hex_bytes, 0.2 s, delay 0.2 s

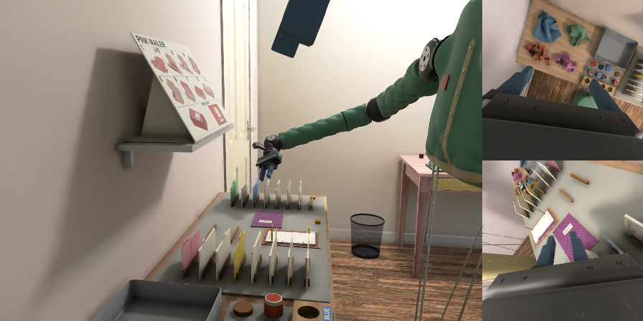R 98 408 1608, -23 54 -81, -73 46 50, 30. L 37 -32 287, -36 93 1, 5 0 100, 110. Base. Camera 573, 0 21 98, 100 1 0

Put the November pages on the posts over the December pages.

7BA94A7347F0705671BB2800800800800800800000800800800
